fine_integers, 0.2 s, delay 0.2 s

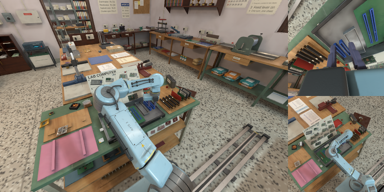R 487 -236 123, 0 0 -100, 40 92 0, 29. Base. Camera 13 141 666, 67 -41 -62, -52 -85 0
48744,-23552,12266,6438,30698,1,2946,0,0,0

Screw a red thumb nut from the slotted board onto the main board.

48760,-23639,12220,6442,30703,17,2945,-126,-9190,30
